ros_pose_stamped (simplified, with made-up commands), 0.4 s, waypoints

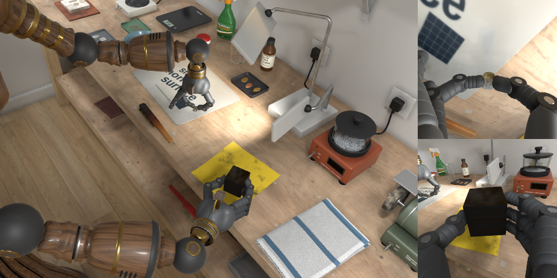R 695 121 1024, 34 94 -9, 94 -34 0, 44, tips 0 -32 145, 23 29 146, 0 29 146, -23 29 146. L 532 523 912, 0 0 -100, 98 -22 0, 9, tips 0 16 129, 23 -83 143, 0 -11 130, -23 -83 143. Camera 682 -499 1820, -7 70 -72, 99 14 4
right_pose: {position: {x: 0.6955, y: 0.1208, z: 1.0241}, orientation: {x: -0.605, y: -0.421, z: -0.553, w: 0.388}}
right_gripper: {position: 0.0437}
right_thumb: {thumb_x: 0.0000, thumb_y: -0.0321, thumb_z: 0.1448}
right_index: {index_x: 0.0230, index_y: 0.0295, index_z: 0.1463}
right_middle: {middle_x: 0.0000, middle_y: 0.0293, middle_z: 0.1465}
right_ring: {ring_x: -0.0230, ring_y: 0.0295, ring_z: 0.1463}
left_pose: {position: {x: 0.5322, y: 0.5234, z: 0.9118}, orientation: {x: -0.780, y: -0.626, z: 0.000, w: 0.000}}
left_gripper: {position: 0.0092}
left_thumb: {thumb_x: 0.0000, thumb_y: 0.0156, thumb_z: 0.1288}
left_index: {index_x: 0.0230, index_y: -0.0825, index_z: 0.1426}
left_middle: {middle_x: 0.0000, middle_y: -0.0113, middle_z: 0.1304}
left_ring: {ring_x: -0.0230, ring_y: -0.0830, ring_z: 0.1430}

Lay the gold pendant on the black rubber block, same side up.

right_pose: {position: {x: 0.6952, y: 0.1210, z: 1.0244}, orientation: {x: -0.604, y: -0.421, z: -0.554, w: 0.388}}
right_gripper: {position: 0.0287}
right_thumb: {thumb_x: 0.0000, thumb_y: -0.0190, thumb_z: 0.1418}
right_index: {index_x: 0.0230, index_y: 0.0224, index_z: 0.1446}
right_middle: {middle_x: 0.0000, middle_y: 0.0216, middle_z: 0.1452}
right_ring: {ring_x: -0.0230, ring_y: 0.0225, ring_z: 0.1451}
left_pose: {position: {x: 0.5429, y: 0.4976, z: 0.9248}, orientation: {x: -0.816, y: -0.577, z: -0.031, w: -0.007}}
left_gripper: {position: 0.0000}
left_thumb: {thumb_x: 0.0000, thumb_y: 0.0116, thumb_z: 0.1268}
left_index: {index_x: 0.0230, index_y: -0.0821, index_z: 0.1425}
left_middle: {middle_x: 0.0000, middle_y: -0.0054, middle_z: 0.1275}
left_ring: {ring_x: -0.0230, ring_y: -0.0823, ring_z: 0.1435}
